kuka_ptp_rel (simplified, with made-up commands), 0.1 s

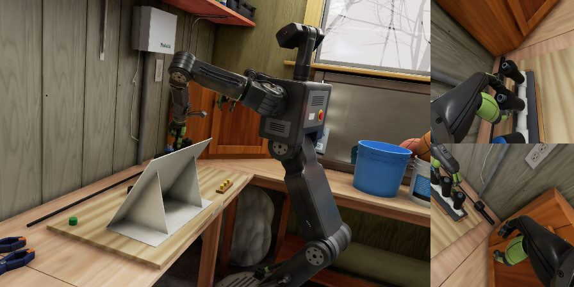R joints 87 57 -74 105 82 -67 15, 518 -206 330, 0 0 -100, 83 56 0, 35, tips 15 22 124, 24 72 126, 6 72 126, -10 40 66, -22 39 60. L joints 112 40 -139 105 74 -18 33, 507 157 175, 1 1 -100, -74 67 0, 45, tips 14 -18 124, 24 -77 125, 6 -77 125, -10 -42 56, -22 -42 51. Torso joints 459. Base. Camera -573 1315 584, 58 -78 -24, -78 -62 12

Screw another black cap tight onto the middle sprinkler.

R: PTP_REL {A1 -0.01, A2 -0.06, A3 -0.02, A4 -0.05, A5 -0.03, A6 0.00, A7 0.00}
R: GRIP(34.4)
L: PTP_REL {A1 -2.66, A2 1.74, A3 3.75, A4 -2.03, A5 11.06, A6 -2.07, A7 -16.03}
L: GRIP(30.3)
